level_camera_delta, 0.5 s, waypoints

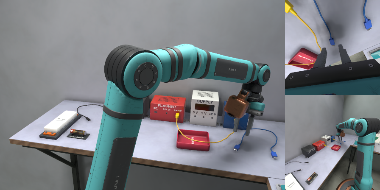R 386 472 855, -19 95 -25, 78 -1 -63, 36. Camera 543, 0 36 93, 100 0 0

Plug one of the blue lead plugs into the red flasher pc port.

R488555487501500501500
